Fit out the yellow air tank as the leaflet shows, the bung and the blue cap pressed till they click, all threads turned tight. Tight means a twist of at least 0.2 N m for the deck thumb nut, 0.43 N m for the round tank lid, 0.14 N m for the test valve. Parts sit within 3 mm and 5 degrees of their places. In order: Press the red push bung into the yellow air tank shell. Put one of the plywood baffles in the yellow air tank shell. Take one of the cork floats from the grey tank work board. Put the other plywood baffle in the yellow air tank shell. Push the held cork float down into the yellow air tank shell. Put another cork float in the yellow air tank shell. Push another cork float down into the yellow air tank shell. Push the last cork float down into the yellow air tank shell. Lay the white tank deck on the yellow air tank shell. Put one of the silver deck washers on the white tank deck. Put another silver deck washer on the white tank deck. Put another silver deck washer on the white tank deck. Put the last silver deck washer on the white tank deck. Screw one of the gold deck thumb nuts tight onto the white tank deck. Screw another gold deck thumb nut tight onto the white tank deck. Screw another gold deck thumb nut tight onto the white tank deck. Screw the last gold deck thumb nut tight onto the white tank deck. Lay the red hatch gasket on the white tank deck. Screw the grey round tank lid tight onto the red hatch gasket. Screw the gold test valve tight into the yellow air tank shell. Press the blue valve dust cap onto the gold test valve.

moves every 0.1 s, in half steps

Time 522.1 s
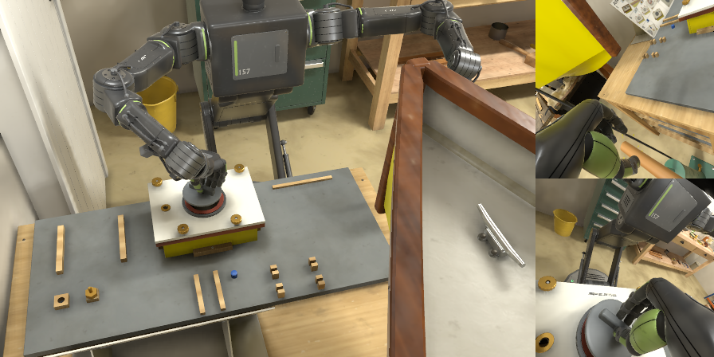C544 R462728479496600507532494595008t515532624i520556625m504555625r488554622l472553609e412676505 L611724511500600500539500592022t515479624i515427625m507457574r490460566l479461560e625680607

hold
hold
R501504502502500499500
R503508500503500498500
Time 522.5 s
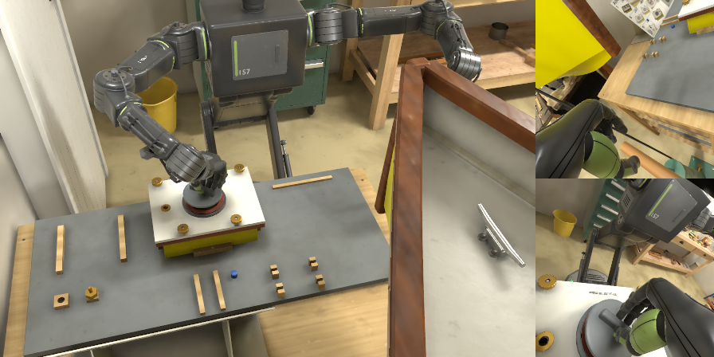C544 R462728479496600508532494595008t515532624i520556625m504555625r488554622l472553609e412677505 L611724511500600500539500592022t515479624i515427625m507457574r490460566l479461560e625680607

R503510500504500499500
R500508500
R500506500502500499500
R500504500
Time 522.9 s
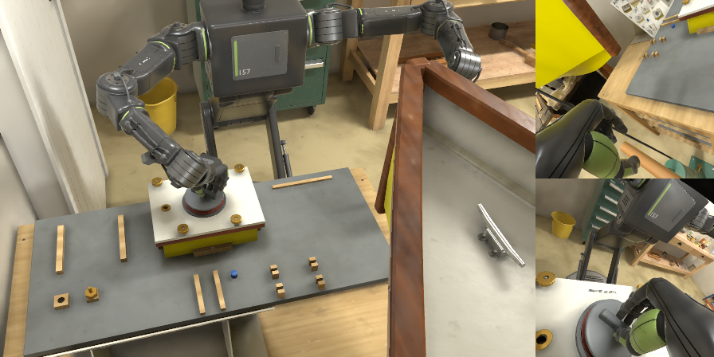C544 R463731478497599511532491594008t515532624i520556625m504555625r488554622l472553609e413678504 L611724511500600500539500592022t515479624i515427625m507457574r490460566l479461560e625680607

R500502503
R498500504
R495500503
R495502503
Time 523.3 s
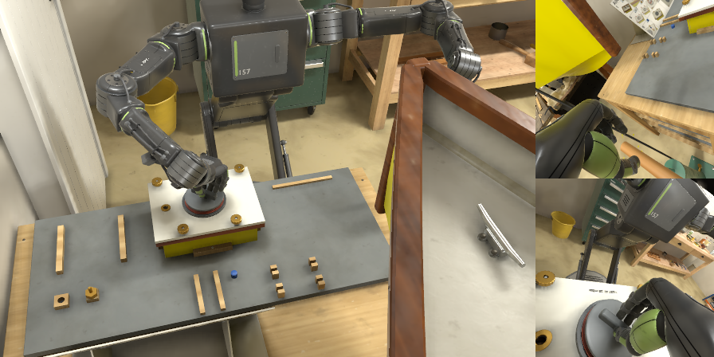C544 R463731478497599511532491594008t515532624i520556625m504555625r488554622l472553609e413679504 L611724511500600500539500592022t515479624i515427625m507457574r490460566l479461560e625680607

R496502501
R497502500
R499502498
hold
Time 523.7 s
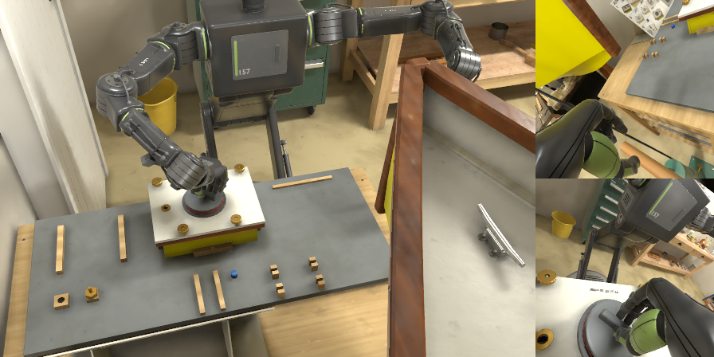C544 R462732478497599511532491594008t515533624i520556625m504555625r488554622l472553609e413679504 L611724511500600500539500592022t515479624i515427625m507457574r490460566l479461560e625680607

R500502500
R500504500t501525490r500496498
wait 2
R498494501
R498484501
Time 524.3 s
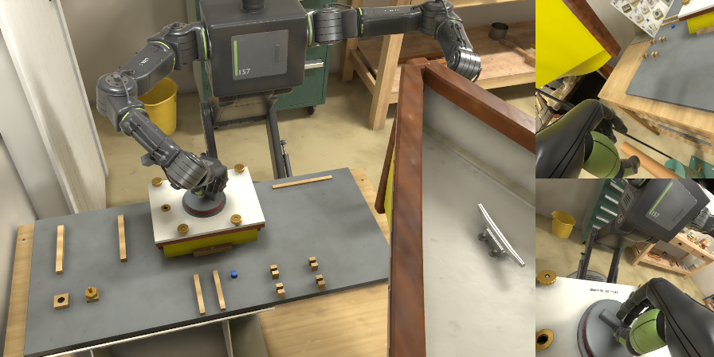C544 R462732478496599510532491594008t515533624i520556625m504555625r487554621l472553609e413679504 L611724511500600500539500592022t515479624i515427625m507457574r490460566l479461560e625680606

R497476502
R494470502
R495470503
R496486505
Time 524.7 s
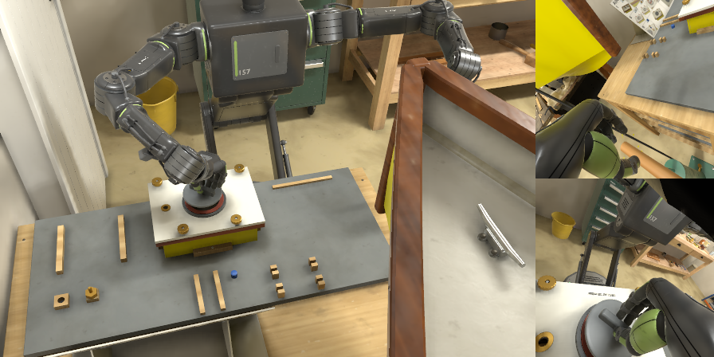C544 R462727479497599510532491594008t515532624i520556625m504555625r487553621l472553609e412678505 L611724511500600500539500592022t515479624i515427625m507457574r490460566l479461560e625680607

hold
hold
hold
hold
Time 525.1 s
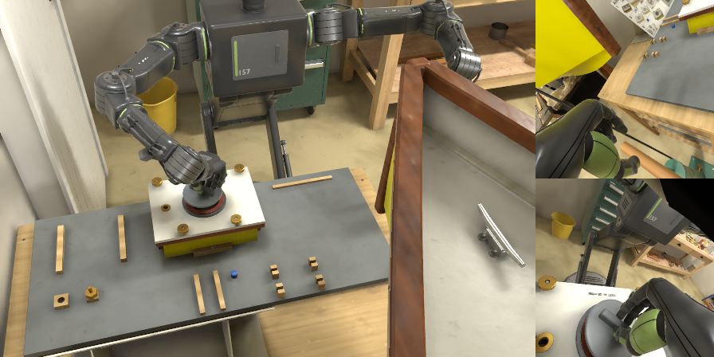C544 R462728478497599511532491594008t515532624i520556625m504555625r487553621l472553609e412678505 L611724511500600500539500592022t515479624i515427625m507457574r490460566l479461560e625680607

R501504502
R504510502e508498497
R501510502501500502500
R500508500
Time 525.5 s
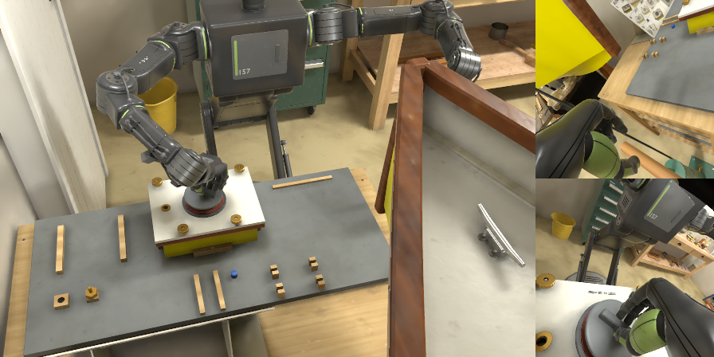C544 R463730478496599511532491594008t515532624i520556625m504555625r487553621l472553609e413677504 L611724511500600500539500592022t515479624i515427625m507457574r490460566l479461560e625680607

R500506500 L498498501
R501502502
R498502504
R497502507
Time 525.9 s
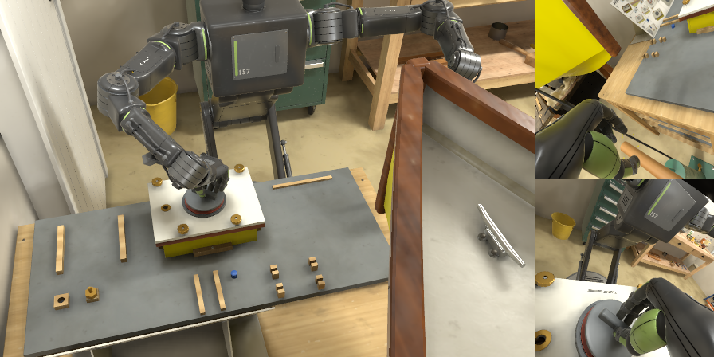C544 R463731479496599511532491594008t515532624i520556625m504555625r487553621l472553609e414678504 L611724511500600500539500592022t515479624i515427625m507457574r490460566l479461560e625680607

R493502505
hold
R494500499
R496502498
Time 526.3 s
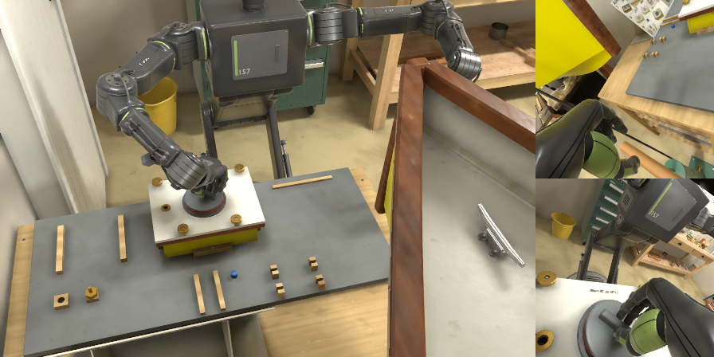C544 R462732479496599511532491594008t515532624i520556625m504555625r487553621l472553609e413679504 L611724511500600500539500592022t515479624i515427625m507457574r490460566l479461560e625680607

R499502498
R499502498
hold
R500504500
hold
R498504501
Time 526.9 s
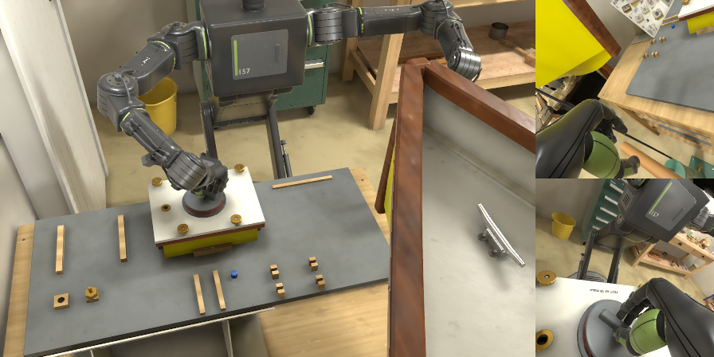C544 R462732479496599511532491594008t515532624i520556625m504555625r487553621l472553609e414679504 L611724511500600500539500592022t515479624i515427625m507457574r490460566l479461560e625680606

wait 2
R498494501
R498486501
R496476501
R494470502
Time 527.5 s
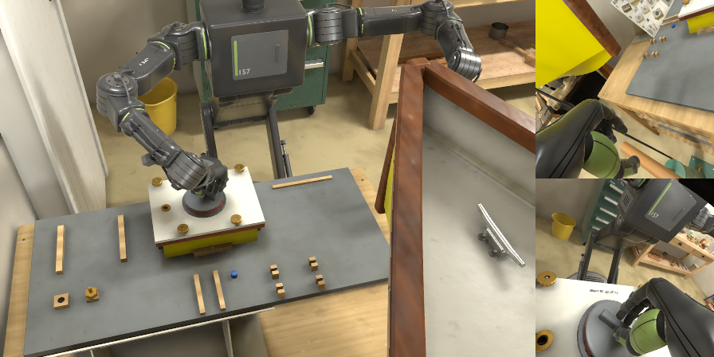C544 R462731478496599511532491594009t515532624i520556625m504555625r487553621l472553609e413679504 L611724510500600500539500592022t515479624i515427625m507457574r490460566l479461560e625680607

R495470503
hold
hold
hold
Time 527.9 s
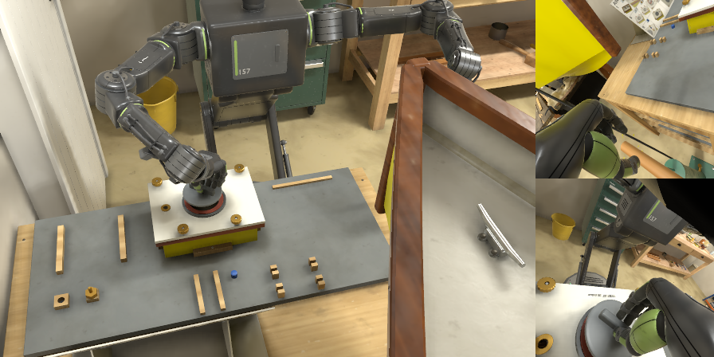C544 R462727479496599511532491594008t515532624i520556625m504555625r487553621l472553609e413677505 L611724511500600500539500592022t515479624i515427625m507457574r490460566l479461560e625680607

hold
hold
R500504503
R501510502502500499500
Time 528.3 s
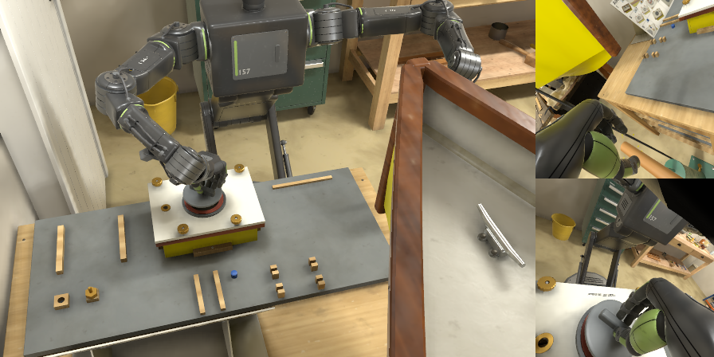C544 R462728479496599511532491594008t515532624i520556625m504555625r487553621l472553609e413678505 L611724511500600500539500592022t515479624i515427625m507457574r490460566l479461560e625680607

R503512500
R500508500502500499500
R500504500
R503502500
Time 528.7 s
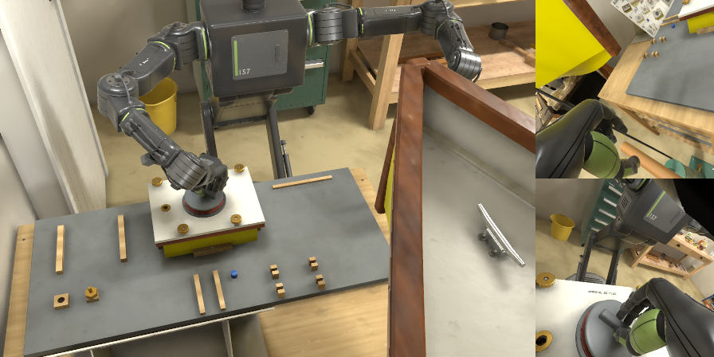C544 R463730478496599513532489594008t515532624i520556625m504555625r487553621l472553609e414679504 L611724511500600500539500592022t515479624i515427625m507457574r490460566l479461560e625680607

R501502504t500526490m501493496r501498499
R497502507
R493502507
R491502504
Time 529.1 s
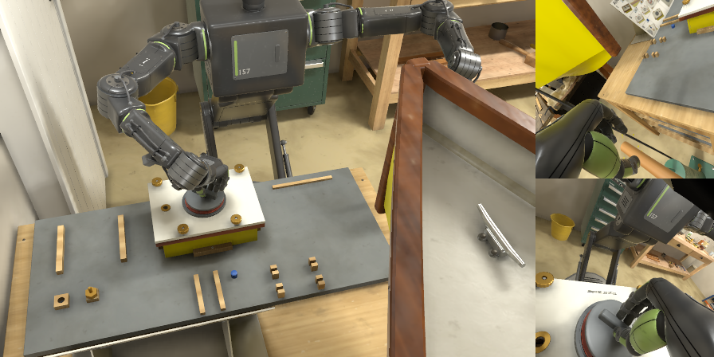C544 R463731479496599512532489594008t515532624i520556625m504555625r488554621l472553609e413679504 L611724511500600500539500592022t515479624i515427625m507457574r490460566l479461560e625680607

R492500499
R494500495
R499502496
R503504498e509494499
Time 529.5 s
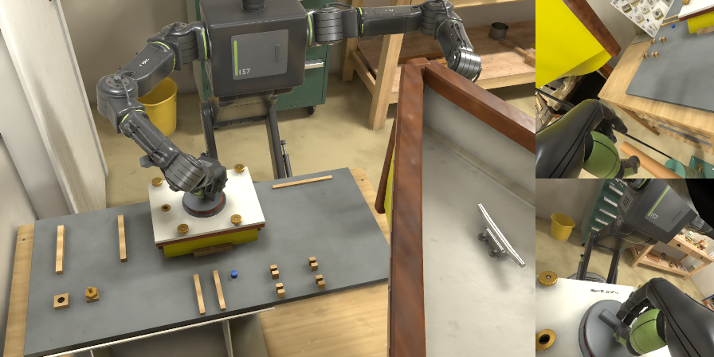C544 R462732478496599512532489594008t515532624i520556625m504555625r488554621l472553609e414680504 L611724511500600500539500592022t515479624i515427625m507457574r490460566l479461560e625680607

R500502500e504496499
R500504503
hold
hold
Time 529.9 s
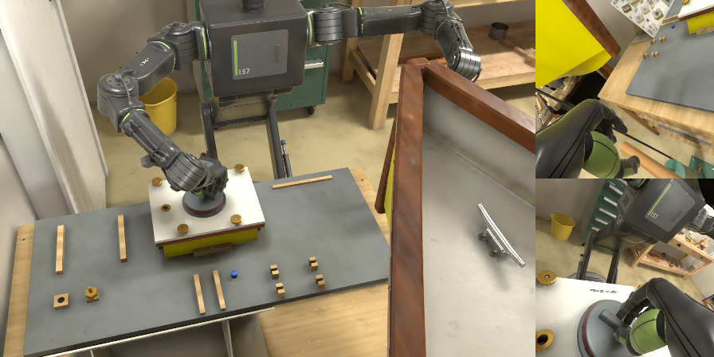C544 R462732478497599512532490594008t515533624i520556625m504555625r488554621l472553609e414679504 L611724511500600500539500592022t515479624i515427625m507457574r490460566l479461560e625680606

hold
R498494501
R498486501
R497476502
R494470502
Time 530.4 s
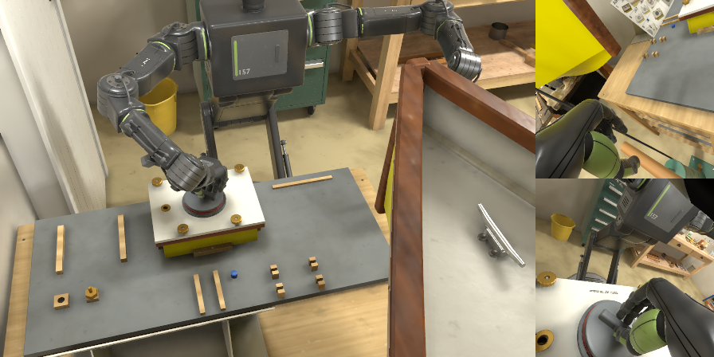C544 R462731478496599513532489594009t515533624i520557625m504556625r488554621l472553609e414679504 L611724510500600500539500592022t515479624i515427625m507457574r490460566l479461560e625680607

R495470503
Rt505519491i500492497m500495498
R497500502t505518492m500496499
Rt502497504i500503503m500500503r500499501
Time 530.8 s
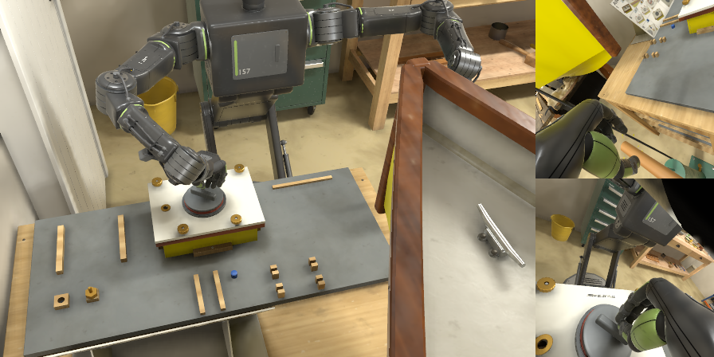C544 R462727479497599512532490594000t513544621i521550623m504551623r488551620l472553609e413678505 L611724511500600500539500592022t515479624i515427625m507457574r490460566l479461560e625680607

Ri500501502m500499502
Rt502500502i500499501
Rt502506498i500497499m500498499
Rt501503498i500500499m500502499r499503501l500503500
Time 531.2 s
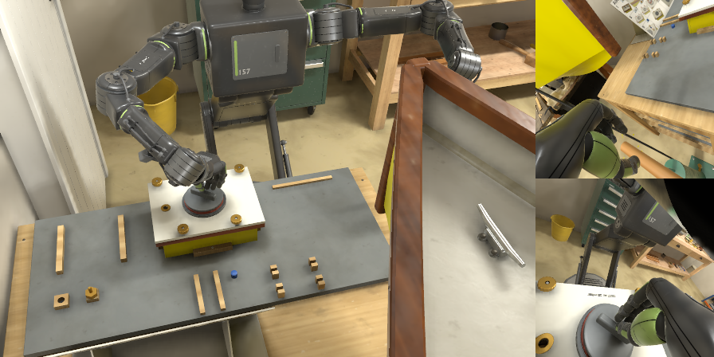C544 R462728478496599512532489594000t514542624i521552625m504551625r488551621l472553609e413678505 L611724511500600500539500592022t515479624i515427625m507457574r490460566l479461560e625680607

Rt501492500i500509500m500511500r499510501l498510501
Rt501483501i501516501m500515501r500513500l499514500
Rt500482501i500517501m500516501r500516500l500515500
Rm500511500r500510500
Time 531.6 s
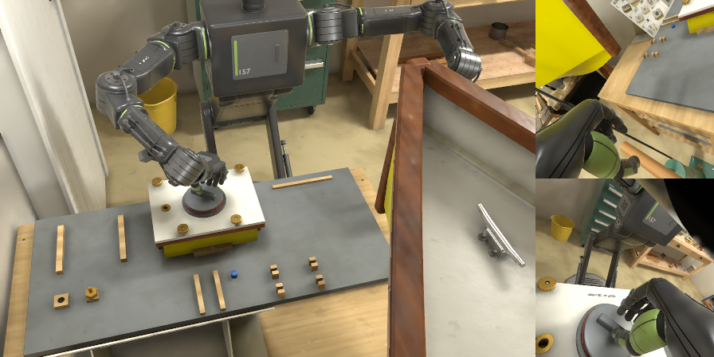C544 R462728478496599512532489594023t515528625i522566626m504565626r487564622l471567610e413678505 L611724511500600500539500592022t515479624i515427625m507457574r490460566l479461560e625680607

Rr500507500l501507499
Rm500502500
hold
hold
hold
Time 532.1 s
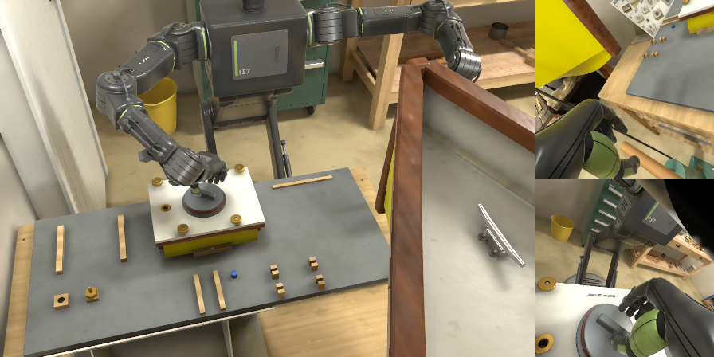C544 R462728478496599512532489594034t515523625i521571626m504571626r487571622l472574609e413678505 L611724511500600500539500592022t515479624i515427625m507457574r490460566l479461560e625680607

R498504501493500497500
R498512501485500496500
R500516503482500495500
R498516504487502495500
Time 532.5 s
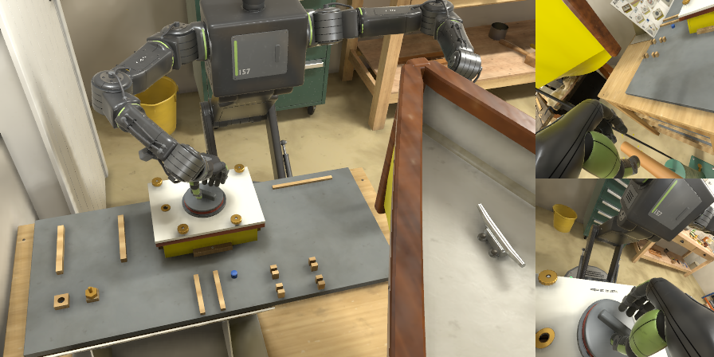C544 R462730478499600504532497595034t515523625i521571626m504571626r487571622l472574609e410678506 L611724511500600500539500592022t515479624i515427625m507457574r490460566l479461560e625680607

R497514502491502497500
R498512501496500498500
R498508501
R498502501
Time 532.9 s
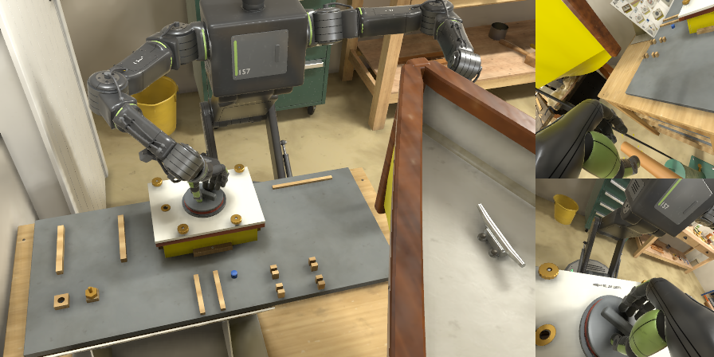C544 R462733478500600500532500595034t515523625i521571626m504571626r487571622l472574609e408679507 L611724511500600500539500592022t515479624i515427625m507457574r490460566l479461560e625680607

R498498501
Rt500506500i500493500m500495500r500494500l500494500
hold
Rt500506500i500492500m500494500r500494500l500495500
Rt500505500i500492500m500494500r500494500l500495500
